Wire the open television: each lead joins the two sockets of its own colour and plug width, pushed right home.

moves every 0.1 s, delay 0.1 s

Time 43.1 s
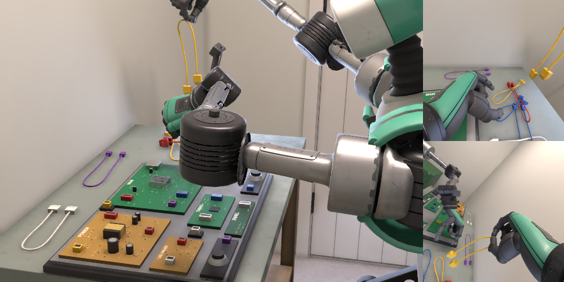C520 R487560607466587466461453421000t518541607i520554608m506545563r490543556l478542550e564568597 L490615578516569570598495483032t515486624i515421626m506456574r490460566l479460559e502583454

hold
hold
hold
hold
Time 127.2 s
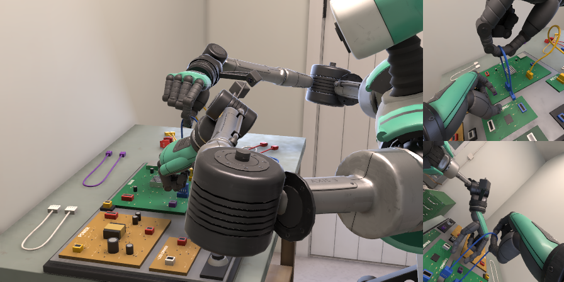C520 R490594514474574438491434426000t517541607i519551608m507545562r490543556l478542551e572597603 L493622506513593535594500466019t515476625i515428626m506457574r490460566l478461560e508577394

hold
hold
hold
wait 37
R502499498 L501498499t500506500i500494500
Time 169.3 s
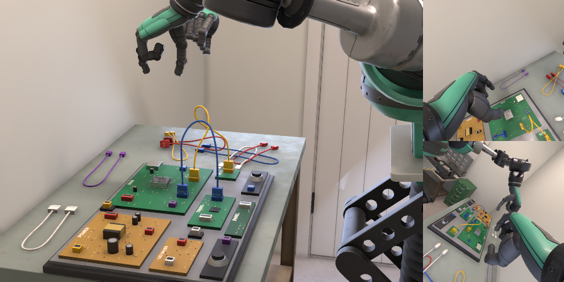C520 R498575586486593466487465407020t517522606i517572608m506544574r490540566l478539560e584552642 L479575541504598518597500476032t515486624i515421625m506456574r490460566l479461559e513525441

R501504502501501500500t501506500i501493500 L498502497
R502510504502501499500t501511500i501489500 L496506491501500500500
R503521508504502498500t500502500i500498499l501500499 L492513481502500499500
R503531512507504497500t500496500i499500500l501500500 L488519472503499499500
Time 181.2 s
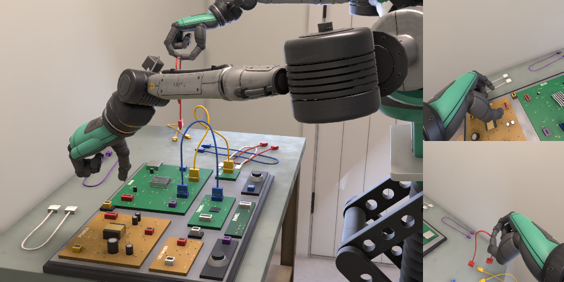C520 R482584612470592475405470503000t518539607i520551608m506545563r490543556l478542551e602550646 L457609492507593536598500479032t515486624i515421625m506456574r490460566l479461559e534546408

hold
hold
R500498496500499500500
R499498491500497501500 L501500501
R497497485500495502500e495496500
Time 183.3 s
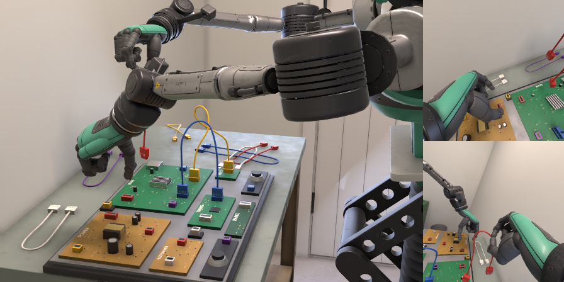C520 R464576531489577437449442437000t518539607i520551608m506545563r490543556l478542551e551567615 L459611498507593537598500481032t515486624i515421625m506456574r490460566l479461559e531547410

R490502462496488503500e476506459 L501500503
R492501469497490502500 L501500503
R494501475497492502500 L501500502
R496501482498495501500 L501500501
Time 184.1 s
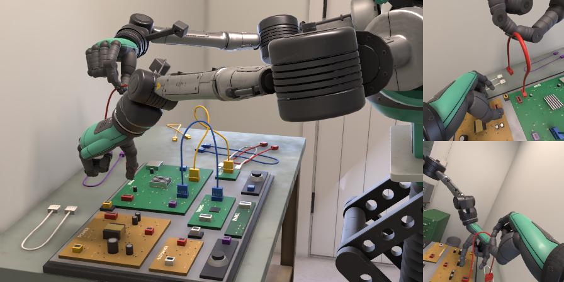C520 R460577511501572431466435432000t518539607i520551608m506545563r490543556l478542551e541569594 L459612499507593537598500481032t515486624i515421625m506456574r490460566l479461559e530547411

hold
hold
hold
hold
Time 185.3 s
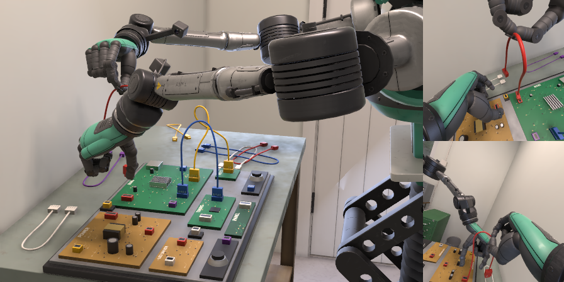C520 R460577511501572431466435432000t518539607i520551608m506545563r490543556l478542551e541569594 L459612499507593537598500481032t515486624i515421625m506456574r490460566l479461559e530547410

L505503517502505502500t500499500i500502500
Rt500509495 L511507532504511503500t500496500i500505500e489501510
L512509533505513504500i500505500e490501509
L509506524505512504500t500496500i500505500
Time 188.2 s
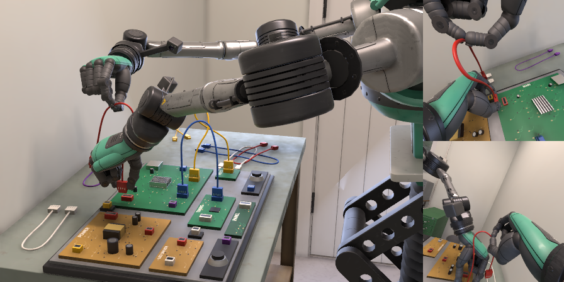C520 R457584510501572431466435432000t518539607i520551608m506545563r490543556l478542551e540571589 L462622511507593537598501481007t515470625i517441626m506455564r490459557l479460552e523551418

hold
R502501505 L501501505499498500500m500500499r500499499l500499499
R503502509 L503502509499497500500
R503502512 L504502512499497500500
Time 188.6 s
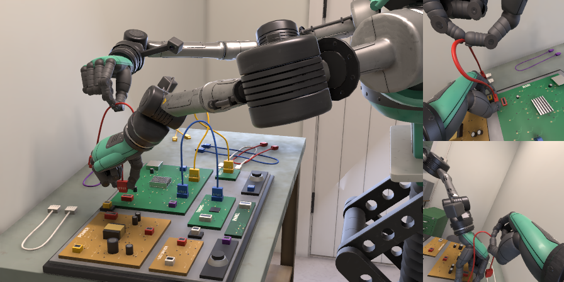C520 R458585511501572431466435432000t518539607i520551608m506545563r490543556l478542551e540571591 L462622513506593537599500483007t515470624i517441626m506455563r490458556l478458551e522551419

R503502511 L503502510499498500500
R503505506 L502505507499499500500
R501508502e501500501 L501508502
R500507500e500499499 L501509499
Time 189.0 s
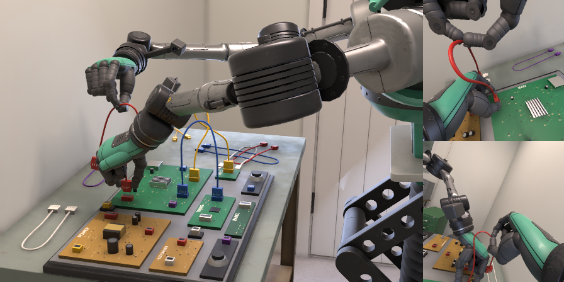C520 R459587514501572430466435432000t518539607i520551608m506545563r490543556l478542551e542573593 L463625516506593536599500485007t516470624i517441626m506455563r490458556l478458551e520552422

R500505500e500500499 L500507499
Re500502500
L501503500
hold
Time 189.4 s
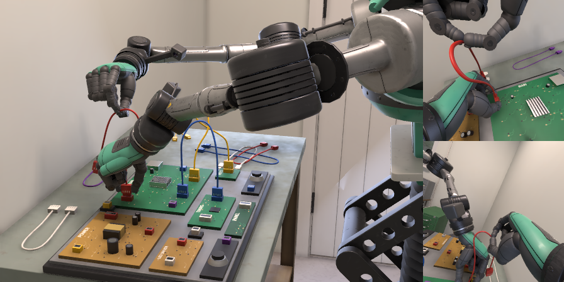C520 R459589514501572430466435432000t518539607i520551608m506545563r490543556l478542551e542573593 L463626516505593536599500485007t516470624i517441626m506455563r490458556l478458551e520553422

hold
hold
hold
L501505499
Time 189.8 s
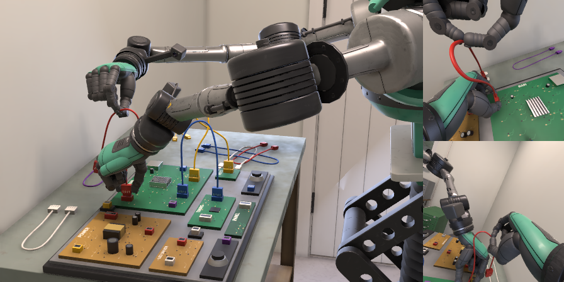C520 R459588514501572431466435432000t518539607i520551608m506545563r490543556l478542551e542573593 L463626516505593536599500485007t516470624i517441626m506455563r490458556l478458551e520553422

L502507499t502478493i503523490r500499500l500500501
L502509498t503471489i505529486
L502510498i505530485
L502510498
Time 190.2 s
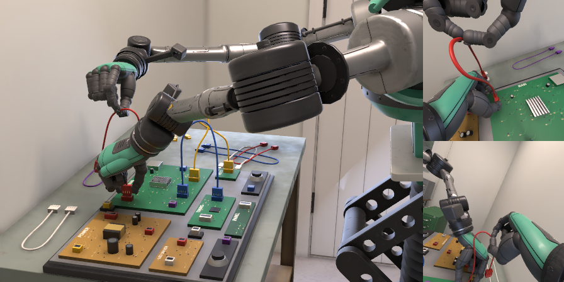C520 R459588514501572431466435432000t518539607i520551608m506545563r490543556l478542551e542573593 L463626516505593536599501485006t517470624i516441626m506455563r490457556l478458551e520553422

Lt502471489
hold
hold
L501507499499497499500
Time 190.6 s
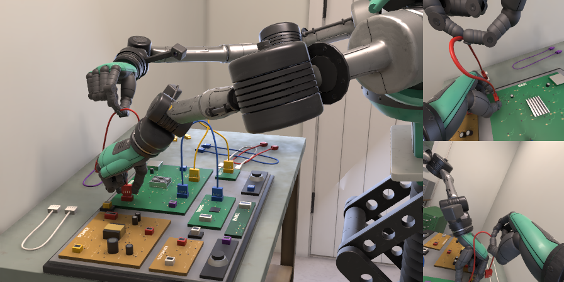C520 R459588514501572430466435432000t518539607i520551608m506545563r490543556l478542551e542573593 L463627516505593536599501485006t517470624i516441626m506455563r490457556l478458551e520554422

L500505499499495499500
L501505499499501499500
L502506498499508500500e501496498
R499500500 L502509498499505500500e500498500
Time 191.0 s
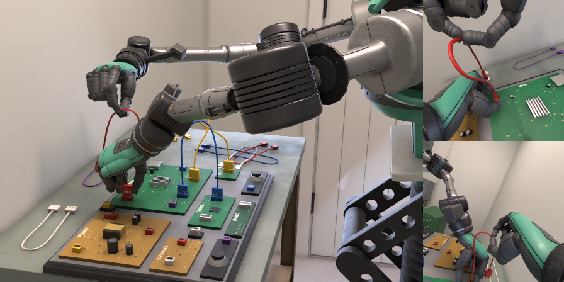C520 R459588514501572430466435432000t518539607i520551608m506545563r490543556l478542551e542573593 L463626516505593536598501483006t517470624i516441626m506455563r490457556l478458551e520553422

L502511498499498499500
L502511498t500471488l500500499
L502511498499498499500
hold
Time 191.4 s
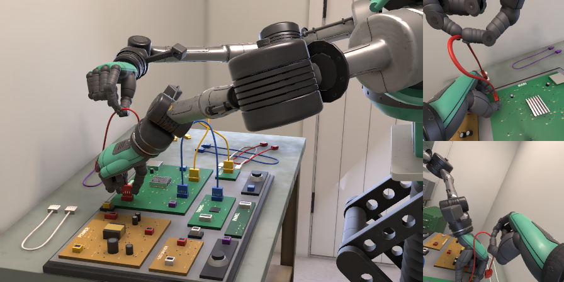C520 R459588514501572430467435432000t518539607i520551608m506545563r490543556l478542551e542573592 L463627516504593536599501484006t517469624i516441626m506455563r490457556l478458551e520553422

hold
L501505499t500478493i504523490
L501501500t500492498i501508497
Lt500501500i501500500
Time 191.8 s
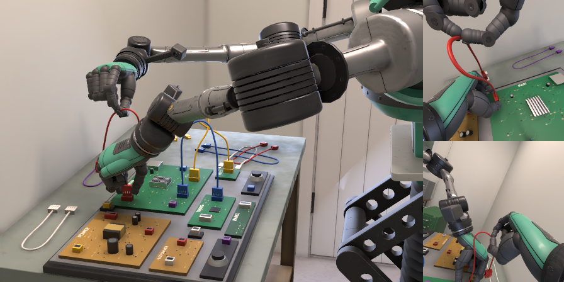C520 R459589514501572430466435432000t518539607i520551608m506545563r490543556l478542551e542573592 L463627516505593536599501485007t516470624i516441626m507455563r490457556l478458551e520553422

L501501500t501501500i501499500
L500496499500503499500t501502500i500498500
L500490498501505499500t500502500i499498500
L500487497501506500500t500505500i499494500m500500502r500501501l500501501
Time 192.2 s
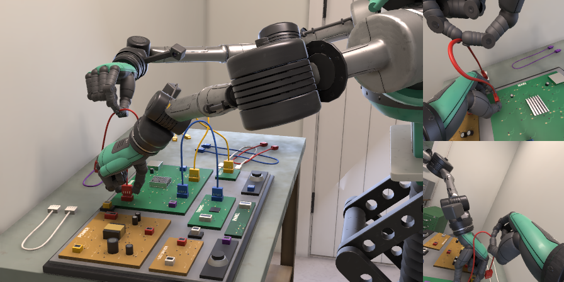C520 R458588514501572431466435432000t518539607i520551608m506545563r490543556l478542551e542573592 L463625516507593536598500481011t517472624i516438626m506455563r490457556l478458551e520552421

L500487497501506500500t499505500i499494500r500500503l500501503
L500492498501504500500t499502500m500501507r500502506l501503504
L499496500t499499500m500503506r500501504l501501505
Lt499498500m500501507r500503504l501501503
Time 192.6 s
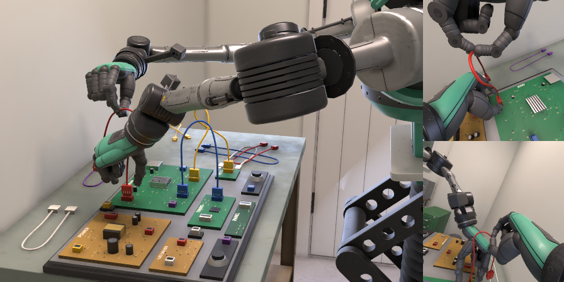C520 R458588514501572431466435432000t518539607i520551608m506545563r490543556l478542551e542573592 L463621515509593536597500476017t516476624i515432626m507456568r490459561l478461555e522550420

Lm500500505r500502503
L501500500r500501503l500500502
Lt499497500i500506499m500500503r500499503l500500504
L500500502t499496500i500507499
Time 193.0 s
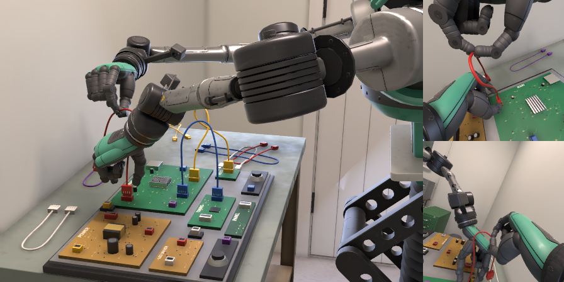C520 R458588514501572431466435432000t518539607i520551608m506545563r490543556l478542551e542573592 L463621515509593536597500476014t515474624i515433626m507457573r490460565l478461558e522550420

L500499504t500496500
Lt500496500i500505500
Lt500496500i500504500
L500500500t500496500i500504500
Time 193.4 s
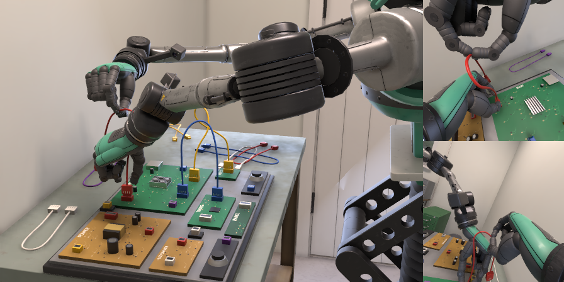C520 R458589514501572430466435432000t518539607i520551608m506545563r490543556l478542551e542573592 L463621516509593536597500476006t515469624i516440625m507457575r490459566l478461560e521550420

Lt500496500i501505500
Lt500496500
L501501500t500496500i501504500
L501505499t500496500i500505500
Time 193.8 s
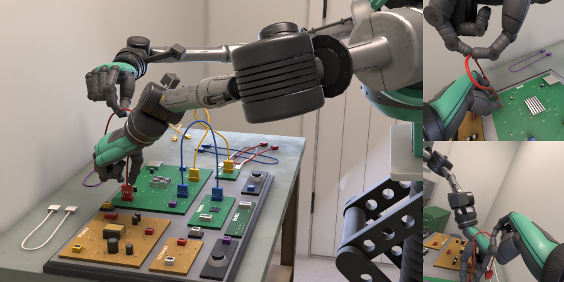C520 R458589514501572431466435432000t518539607i520551608m506545563r490543556l478542551e542573592 L463621516509593536597500476000t515464624i516445625m507457575r490459566l478461560e521550420

L500508499t500496500
L500509498i501505499
L501513497t499500500i501506499
L501518496t500491497i502510496m500500499l501500499e499503501
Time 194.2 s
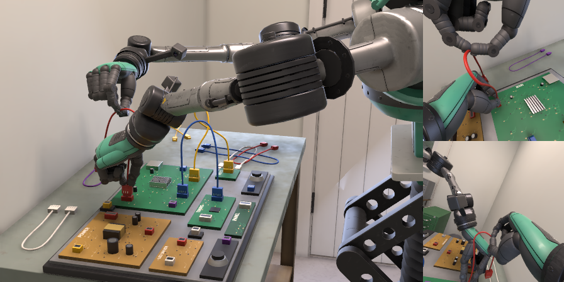C520 R459588514501572431467435432000t518539607i520551608m506545563r490543556l478542551e542572592 L463623516508592537597501475000t517463625i517447626m507457575r490459566l478461560e521551420

L501522495t501479491i504522490m500500497r500500497l501500497
L502519496t502468484i506533481
Lt502466483i507535480m500500497
L502519498m500500497r500500497l501500497
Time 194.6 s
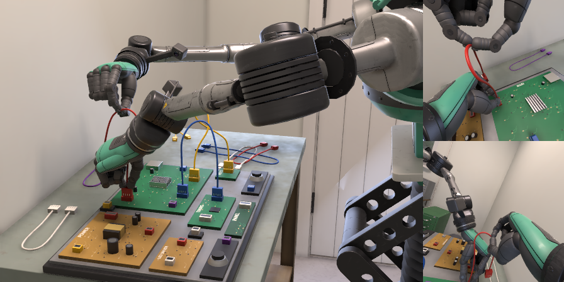C520 R459588514501572431467435432000t518539607i520551608m506545563r490543556l478542551e542573592 L463624515508592538597502475000t518462624i517447626m507457572r490459563l479461557e521551420

Lm500500497
Lm500500497r500500497
Lm500500497r500500497l500500498
L502518498t502467484m500500497
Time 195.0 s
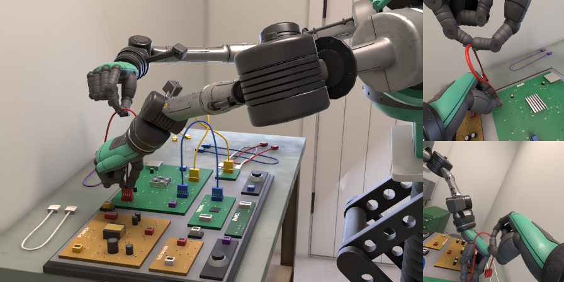C520 R459588514501572431467435432000t518539607i520551608m506545563r490543556l478542551e542573593 L463624515507592538597502476000t518462624i517447626m507457568r491460560l479461554e521551420

L502516498t500478490i504524488m499500500r499500500
L501512499t498501498i500498498m500500504r500500502l500500502
L501507499t497521500i498477499m500500506r500500506l500500505
L501503499t497525500i498473499m500500506
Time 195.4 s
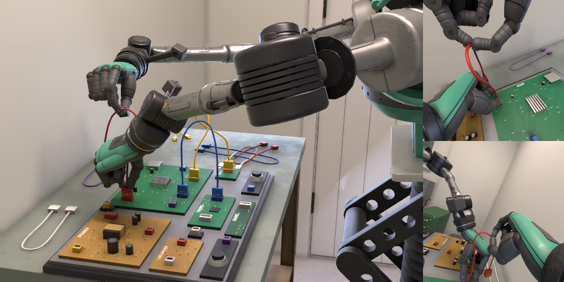C520 R459588514501572430466435432000t518539607i520551608m506545563r490543556l478542551e542573593 L463624515508592537597501476000t518463623i517444625m506457570r491460561l479461556e521551420

L500497497t497528501i498470499m500500502
L498490495t499514500i499486499m500500502r500500502l500500502
L494486490t500503500i500498500
L489485486500499500500t500498500i500503501
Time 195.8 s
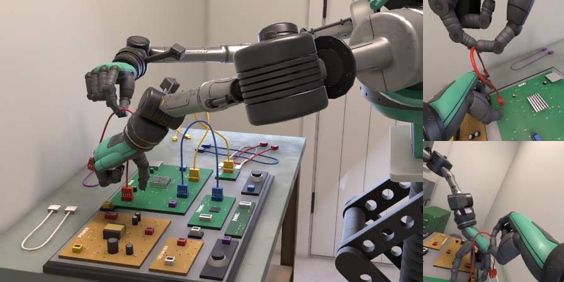C520 R458588514501572431466435432000t518539607i520551608m506545563r490543556l478542551e542573593 L462621513509593536597500476037t515489624i515417624m506457574r491460565l479461559e522550419

L482482485500497500500t500497500i500504501
L478480485500495500500
L476479487500495500500
L478481491500495500500e496491505
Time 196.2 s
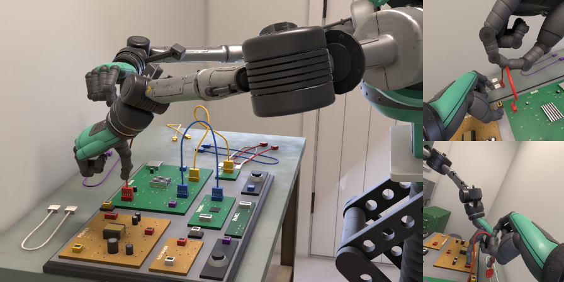C520 R458588514501572431466435432000t518539607i520551608m506545563r490543556l478542551e542573593 L453613506507593537598500482032t515486624i515421625m506457574r491460566l479461559e524547417

L483486495500496500500
L489491496
L495496498500499500500
hold
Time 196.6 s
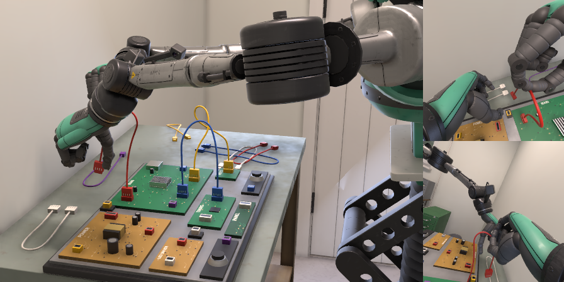C520 R458589514501572431466435432000t518539607i520551608m506545563r490543556l478542551e542573592 L448609505505593537599500485032t515486624i515421625m506457574r491460566l479461559e523545418

L500500500
L500500500
L501501501t500499500i500502500
L505509511500497505500t500496500i500505500
L510516523501493510500
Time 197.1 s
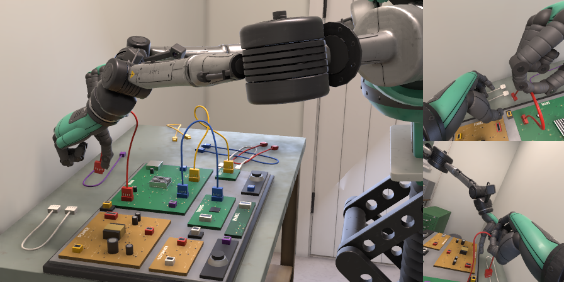C520 R458588514501572431466435432000t518539607i520551608m506545563r490543556l478542551e542573592 L447609505504593537599501486031t515486624i515422625m506457574r491460566l479461559e522546419

L511515528502492512500t500496500i500505500
L507509525502492513500t500496500i500505500
L503503515502495509500i500505500
Lt500496500i500505500
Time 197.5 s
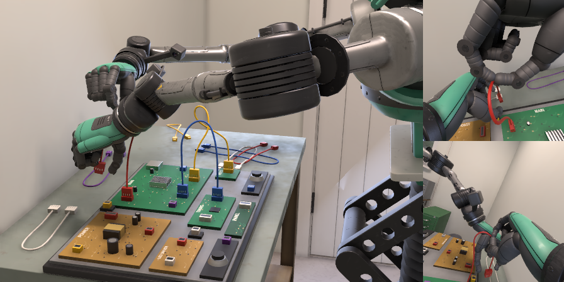C520 R458589514501572431466435432000t518539607i520551608m506545563r490543556l478542551e542573592 L451615516485591538598518497023t515481624i515428625m506457574r491460566l479461559e519552423

Li500505500
L500500500t500497500i500505500
Lt500497500i500505500
L500500500t500497500i500505500
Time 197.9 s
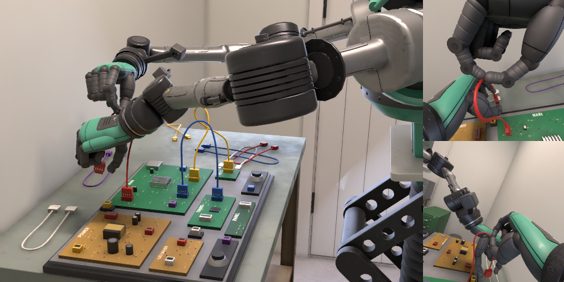C520 R458588514501572431466435432000t518539607i520551608m506545563r490543556l478542551e542573592 L451615516483591539598519498017t515477624i515434625m507457574r491460566l479461559e519552423

Lt500497500i500505500
Lt500496500i500505500
R501503497 L501501496500501499500i501506500
R502507494 L502502491500502498500t500496500i501506500
